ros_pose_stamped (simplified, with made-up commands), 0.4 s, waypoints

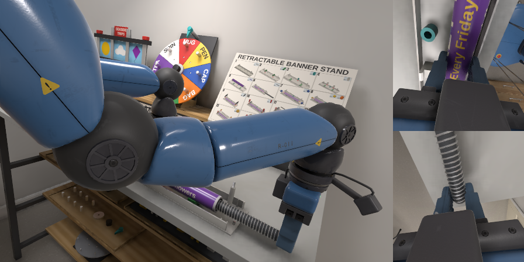R 512 -503 958, 0 0 -100, 100 -3 0, 24. L 520 -172 958, 0 0 -100, -100 3 0, 37. Base. Camera 106 -504 1258, 82 47 -32, 54 -83 15
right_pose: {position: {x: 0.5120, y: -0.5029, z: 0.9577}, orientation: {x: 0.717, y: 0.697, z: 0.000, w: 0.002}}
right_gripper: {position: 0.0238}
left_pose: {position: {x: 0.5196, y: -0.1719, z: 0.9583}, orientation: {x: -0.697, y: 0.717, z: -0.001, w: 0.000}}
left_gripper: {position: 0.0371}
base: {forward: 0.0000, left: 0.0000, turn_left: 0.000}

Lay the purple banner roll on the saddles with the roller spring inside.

right_pose: {position: {x: 0.5143, y: -0.4192, z: 0.9571}, orientation: {x: 0.717, y: 0.697, z: 0.002, w: -0.001}}
right_gripper: {position: 0.0119}
left_pose: {position: {x: 0.5199, y: -0.1717, z: 0.9576}, orientation: {x: -0.698, y: 0.717, z: -0.003, w: -0.001}}
left_gripper: {position: 0.0262}
base: {forward: 0.0001, left: 0.0001, turn_left: 0.000}
